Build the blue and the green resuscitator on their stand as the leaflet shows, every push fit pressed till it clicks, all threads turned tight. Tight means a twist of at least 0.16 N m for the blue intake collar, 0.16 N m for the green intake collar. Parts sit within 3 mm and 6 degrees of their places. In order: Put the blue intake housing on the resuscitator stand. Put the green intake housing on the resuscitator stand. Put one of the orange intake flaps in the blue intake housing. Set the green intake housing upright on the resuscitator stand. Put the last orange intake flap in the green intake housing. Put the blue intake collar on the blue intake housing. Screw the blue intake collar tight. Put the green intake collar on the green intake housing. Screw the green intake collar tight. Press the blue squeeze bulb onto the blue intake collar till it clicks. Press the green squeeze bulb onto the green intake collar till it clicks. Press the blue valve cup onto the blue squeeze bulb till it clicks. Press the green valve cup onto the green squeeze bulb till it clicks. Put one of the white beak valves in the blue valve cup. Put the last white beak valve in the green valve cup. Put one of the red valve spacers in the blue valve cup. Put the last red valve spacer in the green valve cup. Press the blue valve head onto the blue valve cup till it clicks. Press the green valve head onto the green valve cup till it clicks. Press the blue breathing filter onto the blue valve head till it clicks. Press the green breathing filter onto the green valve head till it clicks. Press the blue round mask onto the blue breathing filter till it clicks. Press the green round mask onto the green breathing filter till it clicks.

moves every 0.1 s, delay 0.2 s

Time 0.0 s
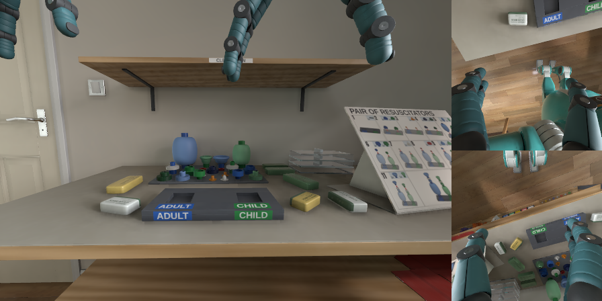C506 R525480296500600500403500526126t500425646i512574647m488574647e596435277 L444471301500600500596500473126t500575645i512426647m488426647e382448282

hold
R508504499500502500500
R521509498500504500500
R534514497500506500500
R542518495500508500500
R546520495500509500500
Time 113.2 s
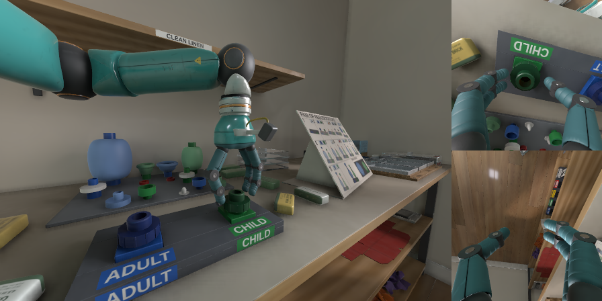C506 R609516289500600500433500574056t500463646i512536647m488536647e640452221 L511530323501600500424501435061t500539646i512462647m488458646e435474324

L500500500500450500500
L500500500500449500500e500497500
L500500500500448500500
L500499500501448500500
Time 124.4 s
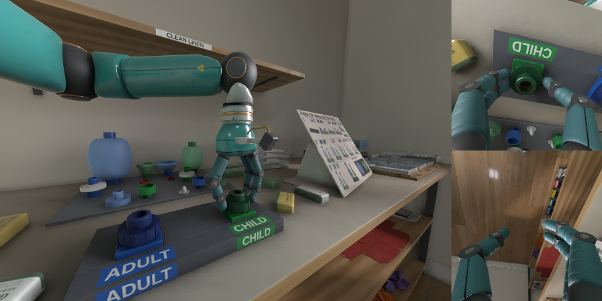C506 R609515289500600500433500574056t500463646i512536647m488536647e640452221 L511533324500600500421500438053t500536645i512465647m488465646e436474324

L500500500500489500500
L501500500500476500500e501497500
L501500500500460500500
L500500500500451500500
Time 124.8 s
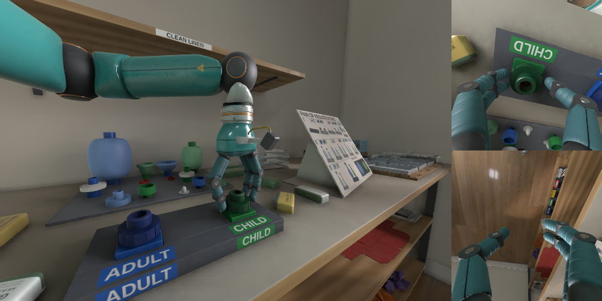C506 R609515289500600500433500574056t500463646i512536647m488536647e640452221 L511533324500600500426500432058t500538645i512463647m488462646e436474324

L500501500500449499500
L500500500500448499500
L500500500500448500500
L500500500500449500500e501498500
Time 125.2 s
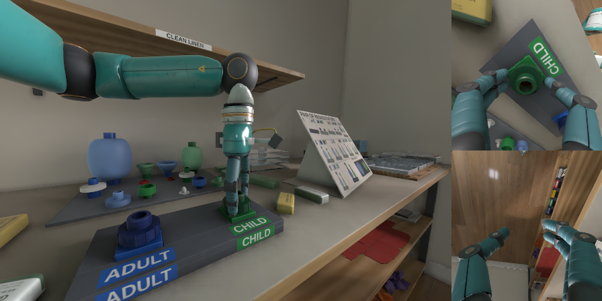C506 R609515289500600500433500574056t500463646i512536647m488536647e640452221 L511534324500600500486500401058t500538645i512463647m488462646e436474324

L501500500500449500500
L500499500500448500500
L500500500500448500500
L500500500500449500500
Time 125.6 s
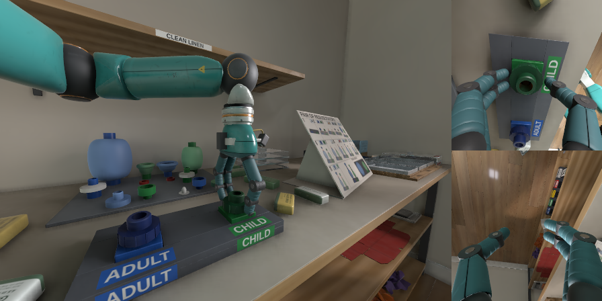C506 R609515289500600501433499574056t500463646i512536647m488536647e640452221 L511534324500600500560500420058t500538645i512463647m488462646e437474324

L500500500500449500500e500498500
L500500500500448500500
L500500501501448500500
L500500501501449500500
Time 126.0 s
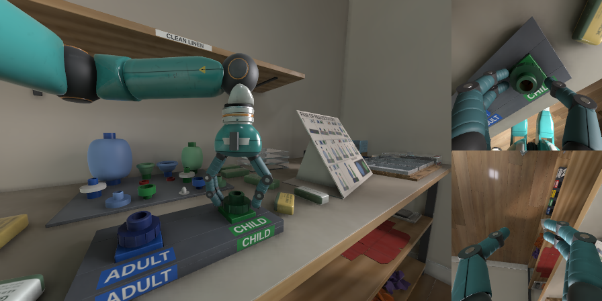C506 R609515289500600500433500574056t500463646i512536647m488536647e640452221 L511534323500600499599500486058t500538645i512463647m488462646e437475324

L500500500500449499500
L500500500500449499500
L500500500500449500500e500498500
L500500500500448500500
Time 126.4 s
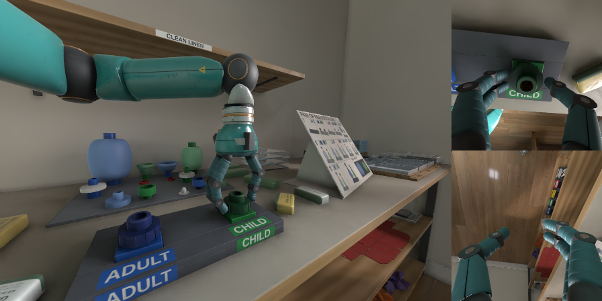C506 R609516289500600500433500574056t500463646i512536647m488536647e640452221 L511534324500600500580500560058t500538645i512463647m488462646e436475324

L500500500500448500500
L499500500500448500500
L499500500500449500500t500499500i500502500m500502500
L500500500500449500500t500495500i500505500m500505500e499498500
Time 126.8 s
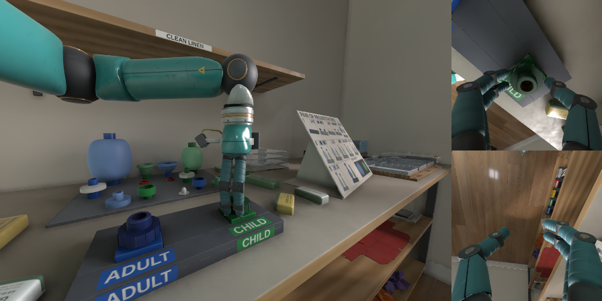C506 R609516289500600500433500574056t500463646i512536647m488536647e640452221 L511534324500600500514500599058t500538645i512463647m488462646e436475324

L500500500500449500500
L500500500500464500500t500495500i500505500m500505500
Lt500495500i500505500m500505500
L500500500500513500500t500500501i500505500m500505500
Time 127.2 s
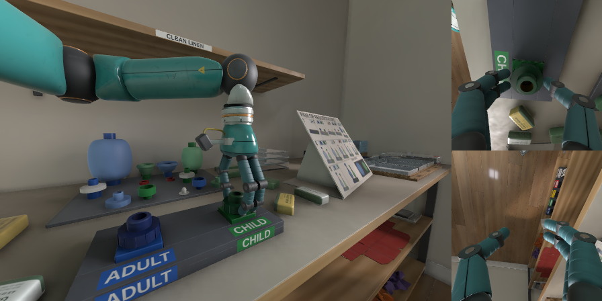C506 R609516289500600501433499574056t500463646i512536647m488536647e640452221 L511534324500600500440500580052t500535645i512466647m488466646e436475324

L500500500500537500500t500499500i500501500m500501500
L500501500500549500500t500492498i500505499m500504499
L500501500500552500500t500485496i500509498m500508498
L501500500500553500500t500482495i500512497m500512497
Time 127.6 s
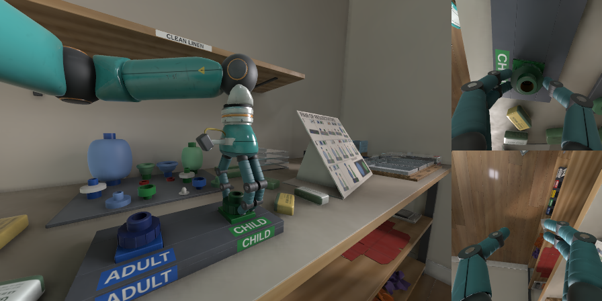C506 R609516289500600500433500574056t500463646i512536647m488536647e640452221 L511534324500600500452500588048t500534646i512469647m488469647e436476324

L501500500500553500500i500512497
L501500500500553500500t500483496i500513497m500512497e501497501
L500500499500553500500
L500500499500553501500
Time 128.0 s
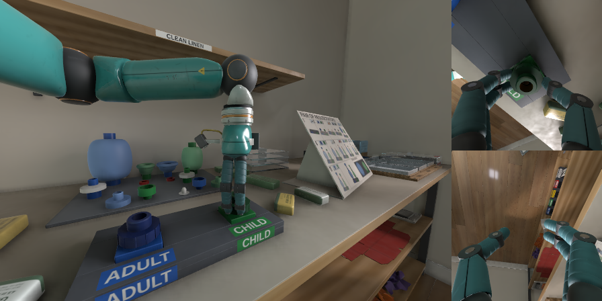C506 R609516289500600500433500574056t500463646i512536647m488536647e640452221 L511534324500600500529500596045t500532645i512470646m488470646e436476324

L501500499500553501500
L500500500500553500500
L500500500499552500500
L500500499500552500500e500497500
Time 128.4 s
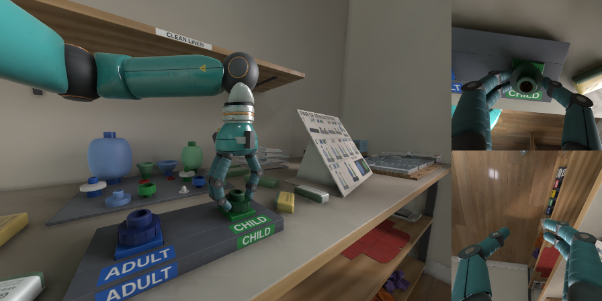C506 R609515289500600501433499574056t500463646i512536647m488536647e640452221 L511533324500600500589501545045t500532645i512470646m488470646e437474324

L500500499500553500500
L500500499500553500500
L500501499500553500500
L500500499500553500500
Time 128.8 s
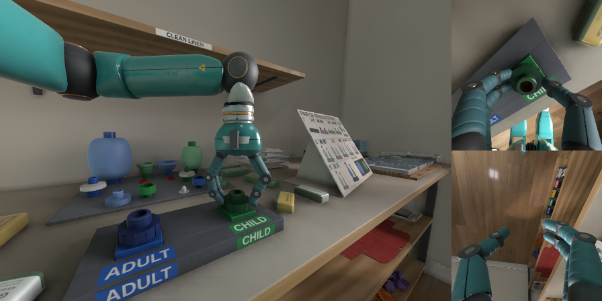C506 R609515289500600500433500574056t500463646i512536647m488536647e640452221 L511533324500600500594500467045t500532645i512470646m488470646e437474324

L500500499500553500500
L500500500500553500500e500497500
L500500500499553500500
L500500500500552501500
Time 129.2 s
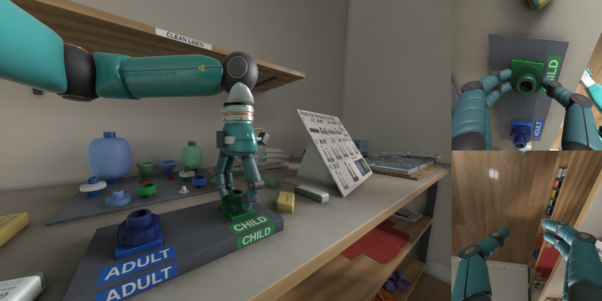C506 R609515289500600500433500574056t500463646i512536647m488536647e640452221 L511533324500600500542500409045t500531645i512469646m488469646e436474324

L500500500500552500500
L500500500500553500500
L500500500500552500500e500497499
L500500500500537500500
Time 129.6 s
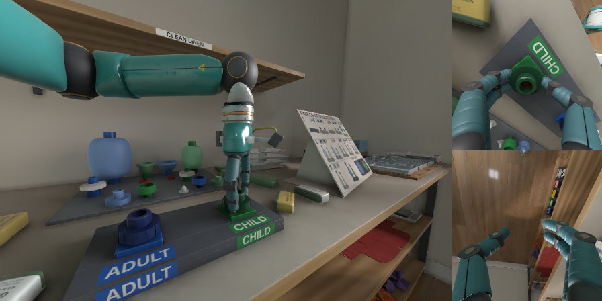C506 R609515289500600500433500574056t500463646i512536647m488536647e640452221 L511533324500600500464500407045t500531645i512469646m488469646e436474324

L500501499500516500500
hold
hold
L501499499500499500500t500485496i500513497m500511498
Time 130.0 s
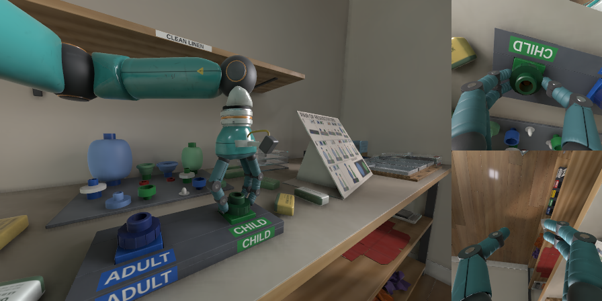C506 R609516289500600500433500574056t500463646i512536647m488536647e640452221 L511535324501600500422501437045t500531645i512469646m488469646e436474324

L501499499500497500500t500493499i500506499m500505499
Lt500501500i500499500m500499500
Lt500502500i500498500m500498500
L500499499t500503500i500497500m500497500
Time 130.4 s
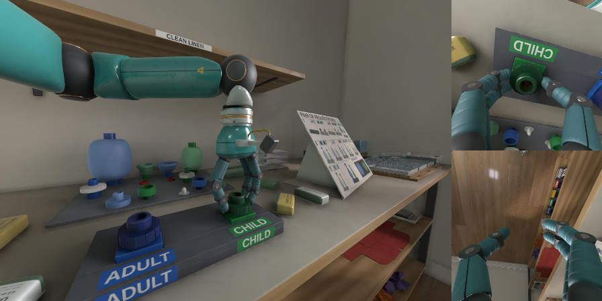C506 R609516289500600500433500574056t500463646i512536647m488536647e640452221 L511535324500600500424500435045t500532645i512469646m488469646e436474324

Lt500503500i500496500m500496500
Lt500507500i500493500m500493500
hold
hold
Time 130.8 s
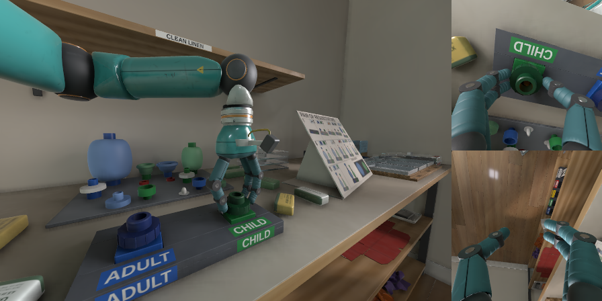C506 R609516289500600500433500574056t500463646i512536647m488536647e640452221 L511534323501600500424500435052t500535645i512466647m488466646e436474324

hold
hold
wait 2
L499484500500497501500t500508500i500491500m500492500
L498469499501493501500t500517500i500483500m500483500
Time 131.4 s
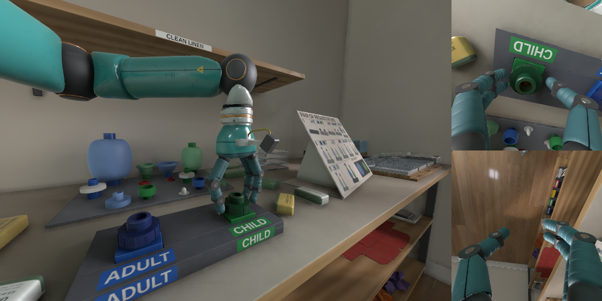C506 R609516289500600500433500574056t500463646i512536647m488536647e640452221 L511534323500600500424500435063t500541645i512461647m488460646e436474324

L494467497503483503500t500524500i500476500m500476500
L490473495504472505500t500526500i500477500m500475500
L486479495504467506500t500517500i500484500m500484500
L483484496503465507500i500489499m500490499
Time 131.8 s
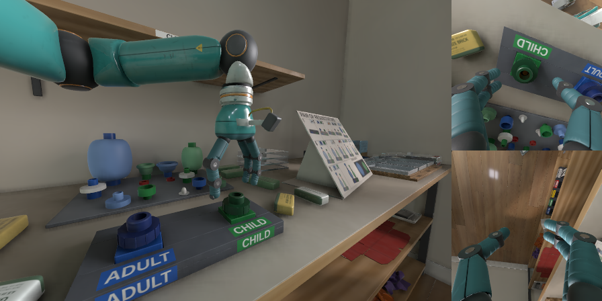C506 R609516289500600500433500574056t500463646i512536647m488536647e640452221 L509524323498600502433500425094t500556646i512445647m488445647e436468324

L480489496502464508500t500504500m500496500e498485498
L477492497501464509500e495481497
Re500503501 L473494497500465509500i500499500e490481495
L469495498499465508500e485487494
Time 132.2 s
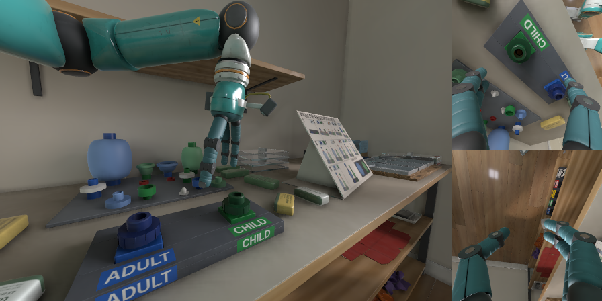C506 R609516289500600500433500574056t500463646i512536647m488536647e640452221 L502517321486599503480500402126t500574646i512427646m488427646e436462323

L466496499498465508500e477492493
L462499500497465508500
L459498501496465507500
L457498501495464507500
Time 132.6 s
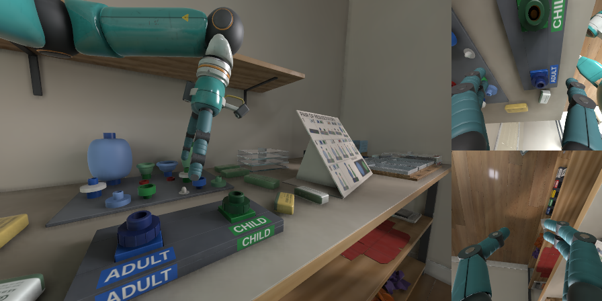C506 R609515289500600501433499574056t500463646i512536647m488536647e640453221 L488514320474596490534500406126t500575646i512426646m488426647e429455321

L454498502494464506500
L452497502494465505500
L450496502493465504500
L449495503493464503500
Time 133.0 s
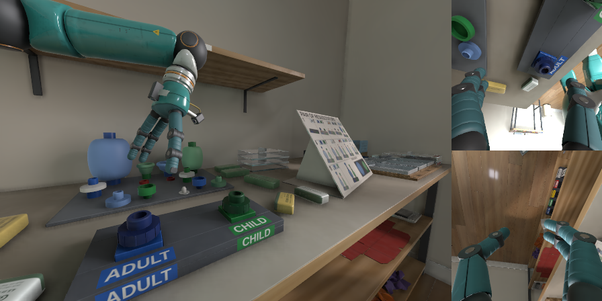C506 R609515289500600500433499574056t500463646i512536647m488536647e640453221 L469513320475592469578500437126t500575646i512426646m488426647e413455314

L447495503493464502500
L446494503492465501500
L446493503492465500500
L446493504493464499500
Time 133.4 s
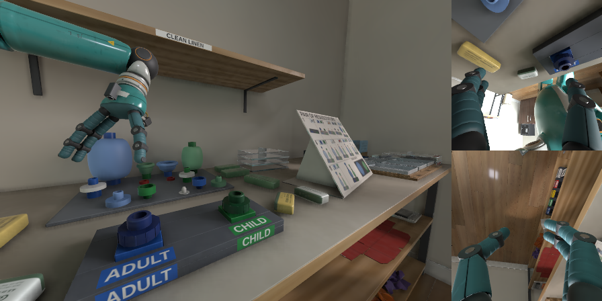C506 R609515289500600501433499574056t500463646i512536647m488536647e640453221 L447511321494587450599500488126t500575646i512426646m488426647e394455301

L447493507493464498500
L449493509494464497500
L452493512494465496500
L454494514494465495500
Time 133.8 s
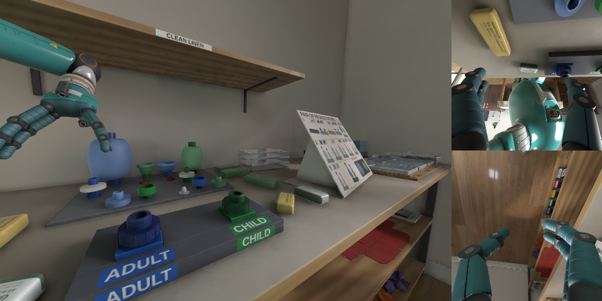C506 R609515289500600501433499574056t500463646i512536647m488536647e640453221 L424507323526580446590500543126t500575646i512426646m488426647e382454285

L458495518495465494500
L462496523496464494500
L467497528497465493500
L471498533498465493500
